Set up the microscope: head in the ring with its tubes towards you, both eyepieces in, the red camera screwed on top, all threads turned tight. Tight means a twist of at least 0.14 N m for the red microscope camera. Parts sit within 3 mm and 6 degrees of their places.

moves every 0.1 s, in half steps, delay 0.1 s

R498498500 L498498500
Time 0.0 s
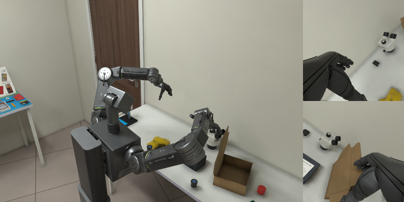C528 R579699526500600500579500561081t513490603i518589604m503590605r489590602l476588586e535653441 L521680610500600500421500438081t513510603i518411604m503410605r489410602l476412586e427642607

hold
Li501500500r500509501l500502501
L496500499m501500500r500536496l502520506
Li502500500m502500500r502553473l505545497
Lr502542457l506551473
Lr502518463l503530461
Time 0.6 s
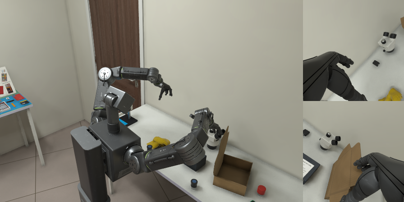C528 R579699527500600500579500561081t513490603i518589604m503590605r489590602l476588586e535653441 L521681610500600500421500438081t513510603i519411604m504410605r489448595l478436591e427642607

Ll502509469
Ll500500489
Lr500500496l501500496
R492494506502498499500 Lr500500498
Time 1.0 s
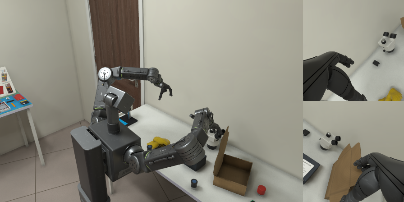C528 R579699527500600500579500561081t513490603i518589604m503590605r489590602l476588586e535653441 L521681610500600500421500438081t513511603i520411604m505410605r491466559l482468552e427642607

R486484515505496495500 Lr500500498
R479474526509494490500 Ll500500499
R474468533514490483500
R474468533519486480500
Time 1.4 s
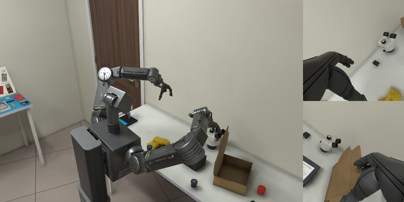C528 R578697529502600502578497563081t513490603i518589604m503590605r489590602l476588586e534653441 L521681610500600500421500438081t513511603i520411604m505410605r491467556l482467550e427642607

R475472527522484477500
R480478522522484477500
R482482516522484477500
R487486513519486482500
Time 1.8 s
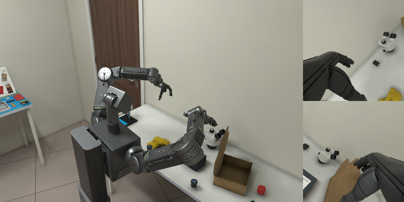C528 R574693534515598515571479568081t513490603i518589604m503590605r489590602l476588586e533653438 L521681610500600500421500438081t513511603i520411604m505410605r492467556l482468550e427642607

R487490509513490487500
R492494506508494492500
hold
hold
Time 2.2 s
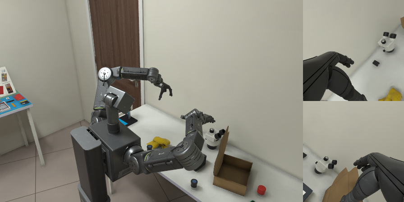C528 R573691537522594525563467570081t513490603i518589604m503590605r489590602l476588586e533655435 L521681610500600500421500438081t513511603i520411604m505410605r492467556l482468550e427642607

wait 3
R496498499
hold
R496496499
hold
hold
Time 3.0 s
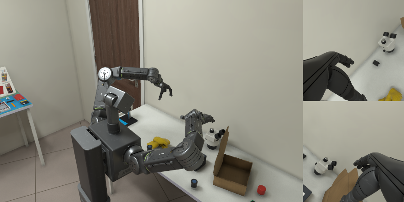C528 R572690537523594525563466570081t513490603i518589604m503590605r489590602l476588586e533656435 L521681610500600500421500438081t513511603i520411604m505410605r492467556l482468550e427642607

hold
B501500500
B507498500
B519495500
R502502500 B532491500
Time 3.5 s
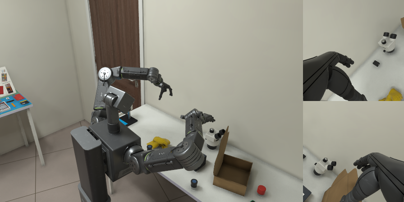C528 R573690537523594525563466570081t513490603i518589604m503590605r489590602l476588586e534656435 L522680610500600500421500438081t513511603i520411604m505410605r492467556l482468550e428642608

B542489500
L511504505 B549487501
B553486501
B552486500
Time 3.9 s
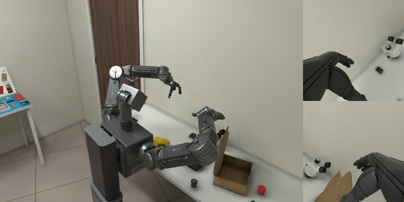C528 R592690545523594525563466570081t513490603i518589604m503590605r489590602l476588586e549656442 L540681618500600500421500438081t513511603i520411604m505410605r492467556l482468550e443643614

B548487500
B541489500
B531492501
B518496500
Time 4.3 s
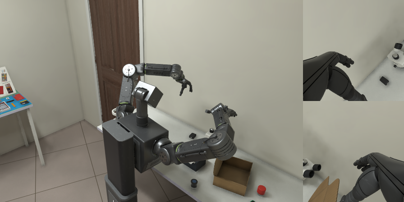C528 R610691553523594525563466570081t513490603i518589604m503590605r489590602l476588586e568656450 L559681626500600500421500438081t513511603i520411604m505410605r492467556l482468550e462642623

hold
hold
hold
hold
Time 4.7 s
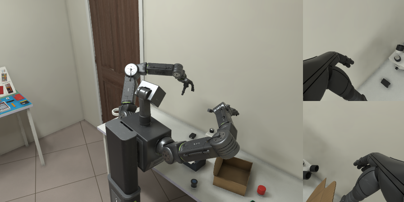C528 R611690554523594525563466570081t513490603i518589604m503590605r489590602l476588586e573656452 L560680627500600500421500438081t513511603i520411604m505410605r492467556l482468550e466642625

hold
hold
hold
hold
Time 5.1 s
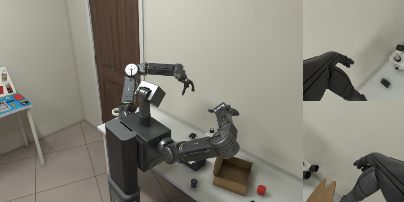C528 R613691554523594525563466570081t513490603i518589604m503590605r489590602l476588586e573656452 L561681627500600500421500438081t513511603i520411604m505410605r492467556l482468550e467643625

L506512493500496500500t500498500i500504501m500502500
L525530492500492500500t500493501i500510501m500507500
L548556487500486500500t500488501i500514501m500512500
L564572481500480500500t500486501i500511500m500512500
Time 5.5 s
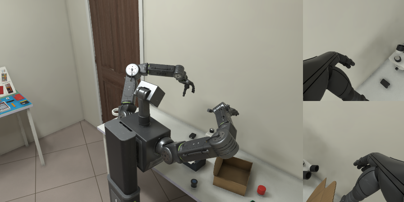C528 R612690554523594525563466570081t513490603i518589604m503590605r489590602l476588586e573656452 L563684626500600500423500436076t513506604i520419606m505415605r492467556l482468550e469642624

L576586475500476498500t500494500i500504500m500506500e596504468
L583594473500474498500t500495500i500502500m500505500e608520471
L585600471500474498500t500495500i500503500r500500499e617536475
L587602472500472498500t501483499i500509500m500508499r500500498l500499498e622558482
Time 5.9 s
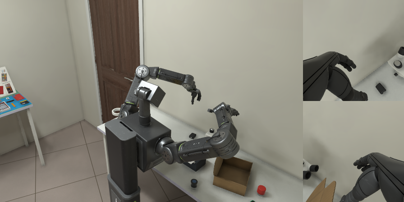C528 R612690554523594525563466570081t513490603i518589604m503590605r489590602l476588586e573656452 L577699622499600500433500426057t513495605i520427606m505425605r492467556l482468550e484643620

L587602472500472498500t500497500i500501500m500502500r500499500l500499500e620568480
R498500501 L587602472500472498500t500504500i500497500m500499500r500500501l500500501
L587600472500472498500r500500501
L585600471500474498500
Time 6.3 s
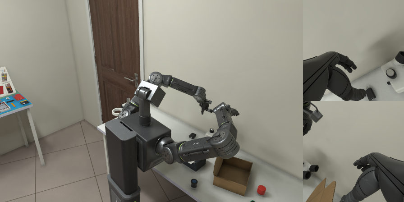C528 R612690554523594525563466570081t513490603i518589604m503590605r489590602l476588586e573656452 L592716618499600500446499416050t513491605i520428606m505428605r492466556l482467550e504654616

L574600475500478498500e593606463
L560596480500482498500e575616479
L536580488500488498500e550602498
L517562496500492498500e526574504
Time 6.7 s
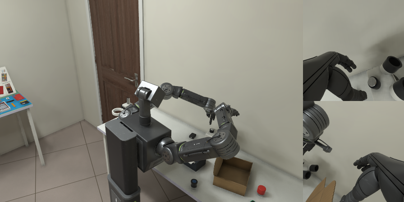C528 R612690554523594525563466570081t513490603i518589604m503590605r489590602l476588586e573656452 L605733613499600500458499409053t513493605i520427606m505427605r492466556l482467550e521670609

L502536500e511542507
hold
hold
hold
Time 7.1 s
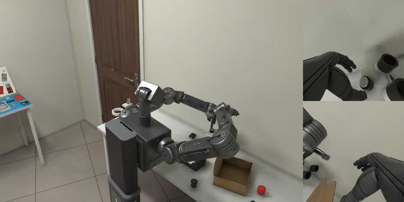C528 R612690554523594525563466570081t513490603i518589604m503590605r489590602l476588586e573656452 L607740613500600500460500408054t513493605i520427606m505427605r492466556l482467550e524680610

hold
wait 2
L496496501
L494496501
hold
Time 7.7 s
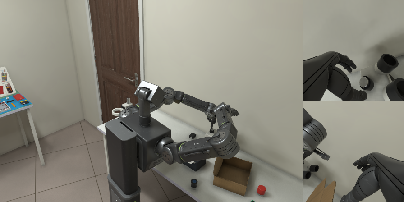C528 R612690554523594525563466570081t513490603i518589604m503590605r489590602l476588586e573656452 L607740613500600500460500408054t513493605i520427606m505427605r492466556l482467550e524680610

L496498501
hold
hold
L498510500
L500522500e506524501
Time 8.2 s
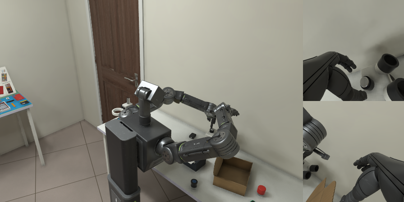C528 R612690554523594525563466570081t513490603i518589604m503590605r489590602l476588586e573656452 L607740613500600500460500408054t513493605i520427606m505427605r492466556l482467550e524679610

L500538500500498498500e509540506
L500546500e508548508
L498544500e506546508
L496536499e505538505
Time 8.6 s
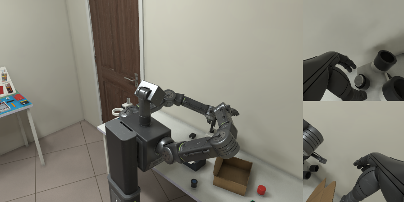C528 R612690554523594525563466570081t513490603i518589604m503590605r489590602l476588586e573655452 L607746613500600500460500408054t513493605i520427606m505427605r492466556l482467550e525684611

L496520499
hold
hold
hold
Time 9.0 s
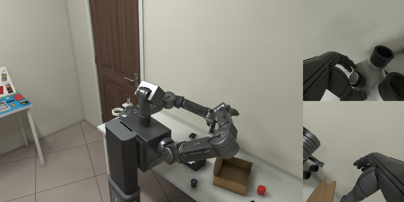C528 R612690554523594525563466570081t513490603i518589604m503590605r489590602l476588586e573656452 L607750613500600500460500408054t513493605i520427606m505427605r492466556l482467550e525689612

Lt500497500i500502500m500503500
L498502501t500494500i500504500m500505500e502512500
Lm500505500e501516502
L496502499t500495500i500504500m500505500
L496502499t500496500i500504500m500505500e501516502
Lt500496500i500505500m500505500e499518504
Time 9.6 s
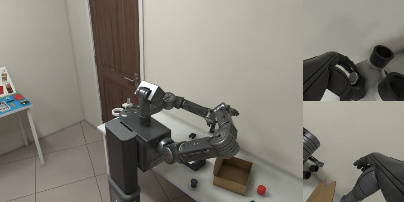C528 R612690554523594525563466570081t513490603i518589604m503590605r489590602l476588586e573656452 L607750613500600500460500408043t513488605i520431606m505433605r492466556l482467550e525690613

L496502501t500496500i500505500m500505500
Lt500496500i500506500m500505500
Lt499496500i500506500m500505500
Lt499496500i500506500m500505500
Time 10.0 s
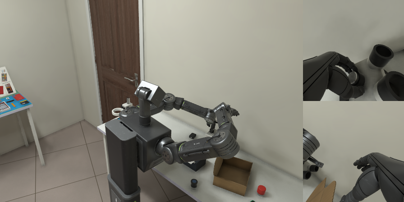C528 R612690554523594525563466570081t513490603i518589604m503590605r489590602l476588586e573656452 L607751613501600500460500408032t513483605i520438606m505439605r492466556l482467550e525693614

Lt500498500i500506500m500499500
Lt500495499i500504499m500502499
Lt501485496i499508497m500507497r500500498l500500498
Lt501482495i499509497m500509497l501500498
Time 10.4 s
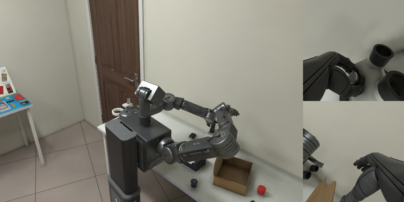C528 R612690554523594525563466570081t513490603i518589604m503590605r489590602l476588586e573656452 L607751613501600500461500408027t513481605i520441606m505441605r492466556l482467550e525693614

Lr500500497
Li498511497m500509497l501499498
Lr500500498
Lt501482495m500510497r500500498l500500498
Lt501480494i498513497m499511497r500500498l500500498
Lt501477492i498514496m499512496r500500498
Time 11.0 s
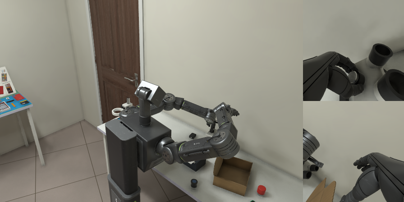C528 R612690554523594525563466570081t513490603i518589604m503590605r489590602l476588586e573656452 L607751613500600500461500408025t513479604i520441605m505442605r492467552l482466547e525693614

Lt501476492i498515496m500513496r500500498l500500498
Lr500500498
Lt501477492r500499498l500499498
hold
L498498500498506500500
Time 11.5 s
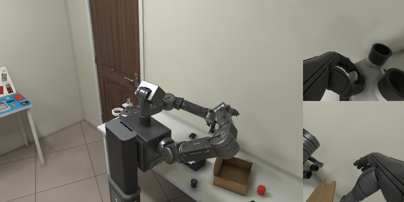C528 R612690554523594525563466570081t513490603i518589604m503590605r489590602l476588586e573656452 L607751613501600500461501408025t514479604i520441605m505442605r492466548l482466543e525693614

L498498500498514500500e499496506
L500498502500526500500t500477492r500499499l500499500e491482510
L500498502500536500500
L501498502500544500500
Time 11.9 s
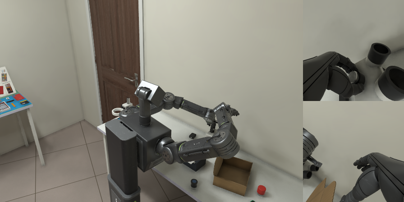C528 R612690554523594525563466570081t513490603i518589604m503590605r489590602l476588586e573656452 L607751613500600500452500412025t515479604i520441606m505442605r492465548l482465543e524691615

L501498502500546500500
L503498503500548500500
L503498503498548500500t497476492m500511496r499499499
L503498503498550500500
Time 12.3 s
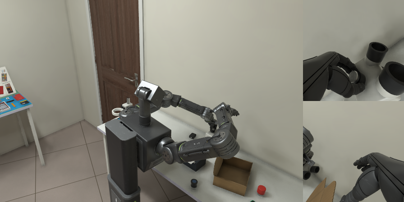C528 R612690554523594525563466570081t513490603i518589604m503590605r489590602l476588586e573656452 L608751614500600500430500428024t517479604i520441606m505443605r492465547l482465543e521690619

L504498501500550500500
L503498503500548498500t495476492
L504498501500548498500
L504498501500548498500
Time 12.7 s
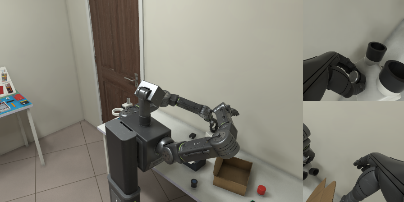C528 R612690554523594525563466570081t513490603i518589604m503590605r489590602l476588586e573656452 L610751614500600500413500451024t517479604i520441606m505444605r491464547l482464543e518691624

L504498501500550500500t494476491
L504498501500550500500
L504498501500548500500
L504498501498548500500
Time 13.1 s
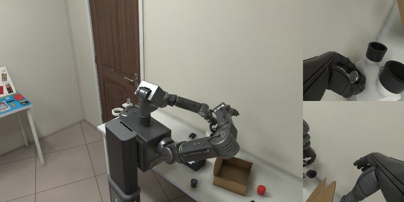C528 R612690554523594525563466570081t513490603i518589604m503590605r489590602l476588586e573656452 L611751614500600500402500478024t515479604i520442606m505443605r491464547l482464543e515694627

L504498499498548500500
L503498497500550500500
L503498497500550498500
L503498497500550498500t495476492i499514496
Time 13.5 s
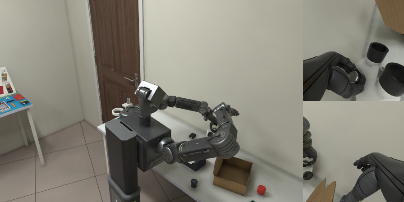C528 R612690554523594525563466570081t513490603i518589604m503590605r489590602l476588586e573656452 L612751614500600500400500507024t514480604i520442606m505443605r491464547l482464543e515699628

L501498496500548498500
L501498496500546500500
L501498496500542500500
L501498496500534500500
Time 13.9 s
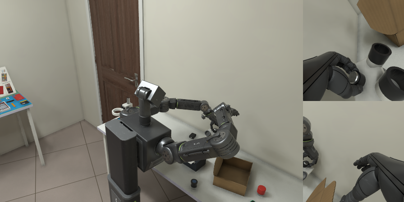C528 R612690554523594525563466570081t513490603i518589604m503590605r489590602l476588586e573656452 L613751613500600500406500534024t511480604i521443605m506443605r491464547l482464543e517703625

L499498498500526498500
Lt500475491i498512496
L496498499
L496498499500502500500
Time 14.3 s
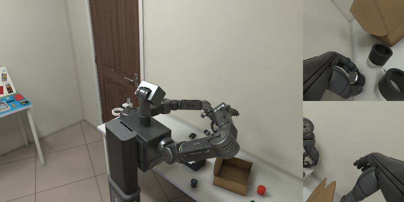C528 R612690554523594525563466570081t513490603i518589604m503590605r489590602l476588586e573656452 L614751613501600500412501547024t510480604i521443605m506443605r491464547l482464543e520706622

hold
Lt502476492m499512495
Lt501482495i498510498m499509497
L496498501500504500500t500494499i499503499m500503499
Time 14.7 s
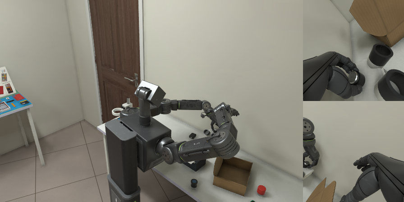C528 R612690554523594525563466570081t513490603i518589604m503590605r489590602l476588586e573656452 L614751613501600499412501547024t510479604i521442605m505443605r491464547l482464543e520706622

L496498501500506500500t500501500i500499500m501500500
Lt500501500i500499500m501499500
Lt500502500i500499500m500498500
L496498501t500502500i500498500m500498500
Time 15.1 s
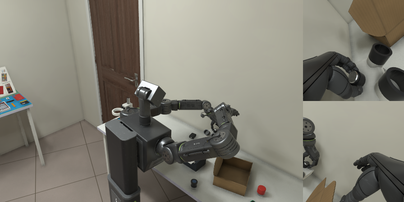C528 R612690554523594525563466570081t513490603i518589604m503590605r489590602l476588586e573656452 L614751613500600499413501549028t510481604i521440606m506441606r491464547l482464543e520706621

Lt500505500i500495500m500495500r500501501l500501501
Lt501507500i499491500m500492500l500500502
Lt502506500i499494500m500494500r500500504l500501503
Lt502503500i499498500r500501503l501502505
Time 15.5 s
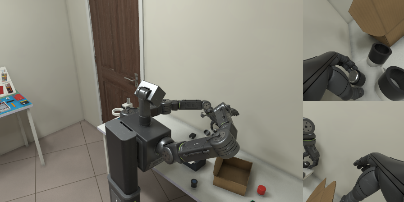C528 R612690554523594525563466570081t513490603i518589604m503590605r489590602l476588586e573656452 L614751613500600499413501549041t511487604i521433606m506434606r491465548l481465544e520706621

L496496499t501502500r500501506
L496480501t500507500i500495500m499494500l500500502
L496460501t500512500i500489500m499488500r500500504l500500501
L496438501500494500500t500516500i500484500m500484500l500500501e499462504
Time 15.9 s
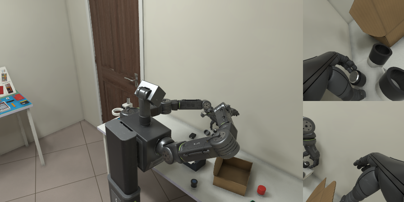C528 R612690554523594525563466570081t513490603i518589604m503590605r489590602l476588586e573656452 L614749613500600499413501549051t512492604i520429606m505429606r491466554l482467549e520705621

L494428499500486500500t501516498i500487499m500484499
L494442499500474500500t501510498i500490498
L493466496500464500500
L493488496500458500500t500502500m500498500
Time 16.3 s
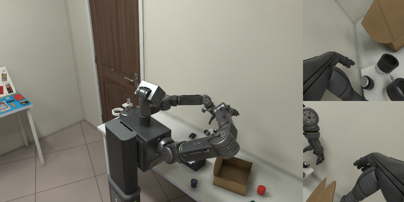C528 R612690554523594525563466570081t513490603i518589604m503590605r489590602l476588586e573655452 L614739613500600500409500541081t513509603i520413605m505411605r491466556l482467549e519699623

L495494497500454498500
L495494497500454498500
L495492497500454498500e495466503
L495494497500454500500
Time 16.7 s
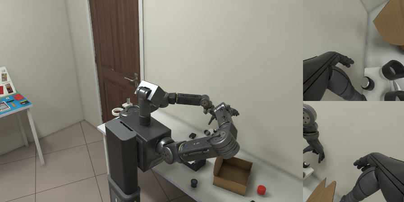C528 R612690554523594525563466570081t513490603i518589604m503590605r489590602l476588586e573656452 L613738612501600500401501515081t513511603i520411604m505410605r491466556l482467549e516694626

L495494497500454500500
L495494497500454500500
L495494497500454500500
L495494497500454500500
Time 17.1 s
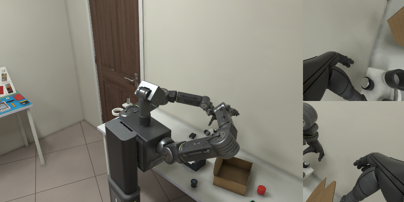C528 R612690554523594525563466570081t513490603i518589604m503590605r489590602l476588586e573656452 L613737612501600501401501487081t513511603i520410604m505410605r491466556l482467549e516689626

L495494497500454498500
L495494497500454498500e514478477
L493492496500454498500
L493488494500454500500
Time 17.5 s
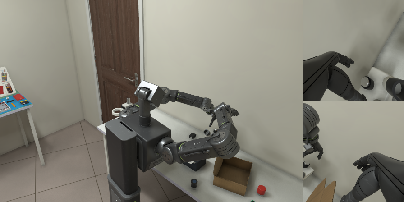C528 R612690554523594525563466570081t513490603i518589604m503590605r489590602l476588586e573656452 L612736611501600501408501461081t513511603i520410604m505410605r491466556l482467549e517685623

L492488492500456500500
L490498491500458500500
L490510491500464500500
L491524494500474500500
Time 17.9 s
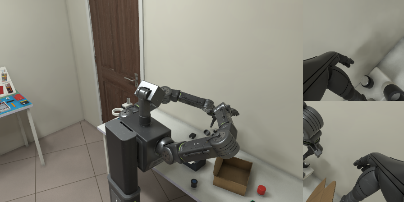C528 R612690554523594525563466570081t513490603i518589604m503590605r489590602l476588586e573656452 L611735610501600501422501438081t513511603i520410604m505410605r491466556l482467549e520682619

L495532497
L496526499
hold
hold
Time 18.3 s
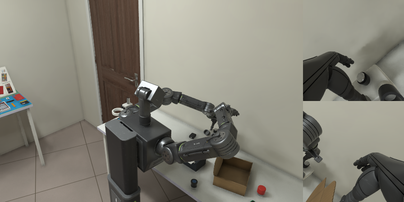C528 R612690554523594525563466570081t513490603i518589604m503590605r489590602l476588586e573656452 L611740609501600501427501431081t513511603i520410604m505410605r491466556l482467549e521684617

hold
L496514499e505504495
L498534500e507516496
L498556500e509528496
L498568501e511536497
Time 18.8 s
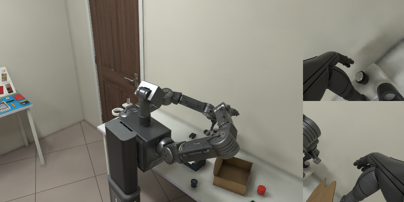C528 R612690554523594525563466570081t513490603i518589604m503590605r489590602l476588586e573656452 L611743609501600501427501432081t513511603i520410604m505410605r491466556l482467549e522685617

L496566501
L496552501
L496530499
hold
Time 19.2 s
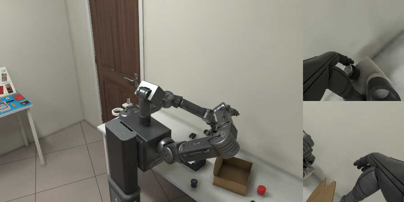C528 R612690554523594525563466570081t513490603i518589604m503590605r489590602l476588586e573655452 L611754609501600501427501432081t513511603i520410604m505410605r491466556l482467549e523690616

hold
hold
L498500500t500498501i500503501m500503500
L498502500t500495501i500505501m500505500
Lt500496501m500505500
